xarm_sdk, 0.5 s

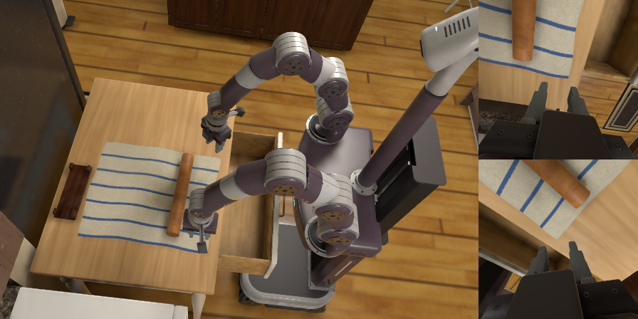R 421 -122 1001, 0 0 -100, 74 -67 0, 36. L 429 198 1001, 1 0 -100, -100 1 -1, 36. Base. Camera 393 644 2235, -4 -50 -86, -99 -9 10
right.set_servo_cartesian([421.4, -122.1, 1001.2, 180.0, -0.2, 47.9])
right.set_gripper_position(327)
left.set_servo_cartesian([429.1, 198.3, 1000.7, -179.7, 0.0, -90.7])
left.set_gripper_position(328)
base.move(0.0, 0.0, 0.0)

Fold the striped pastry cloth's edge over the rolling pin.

right.set_servo_cartesian([422.5, -112.1, 978.1, 180.1, 0.0, 58.8])
left.set_servo_cartesian([430.7, 187.8, 976.3, -179.7, 0.0, -90.7])
base.move(0.1, 0.1, 0.0)
